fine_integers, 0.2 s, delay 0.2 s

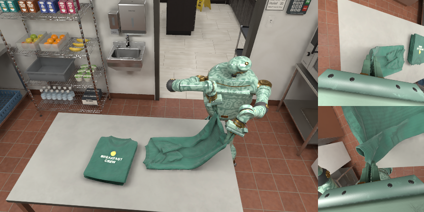R 450 -134 283, 0 34 -94, 0 -94 -34, 4. L 679 -74 256, 35 -37 -86, -15 -93 33, 6. Base. Camera 1588 -345 1297, -74 -11 -66, -15 99 0
45001,-13350,28276,-27898,13,25,423,67903,-7387,25627,27227,-1176,5289,615,0,0,0

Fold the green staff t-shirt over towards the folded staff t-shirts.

45013,-13541,28302,-27509,3,-29,216,67976,-7401,25651,27182,-1204,5311,465,0,1,1
